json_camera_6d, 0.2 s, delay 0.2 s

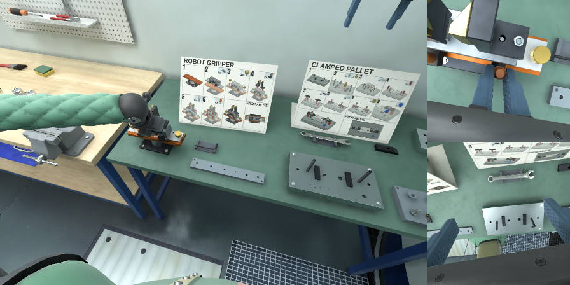R 464 -356 598, 0 65 76, 99 11 -10, 110. L -215 -40 780, 11 29 95, 96 20 -17, 14. Base. Head 8 49. Camera 1556, 0 -65 -76
{"right": {"position": [0.464, -0.356, 0.598], "rotation": [0.148, -0.755, 0.639, 0.989, 0.111, -0.097], "gripper": 0.110}, "left": {"position": [-0.215, -0.040, 0.780], "rotation": [0.244, -0.935, 0.257, 0.964, 0.205, -0.169], "gripper": 0.014}, "base": [0.000, 0.000, 0.000], "head": [0.148, 0.861]}

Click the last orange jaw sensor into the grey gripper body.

{"right": {"position": [0.464, -0.356, 0.598], "rotation": [0.148, -0.755, 0.639, 0.989, 0.112, -0.097], "gripper": 0.110}, "left": {"position": [-0.215, -0.034, 0.788], "rotation": [0.244, -0.935, 0.256, 0.964, 0.205, -0.168], "gripper": 0.000}, "base": [0.000, 0.000, 0.000], "head": [0.148, 0.860]}
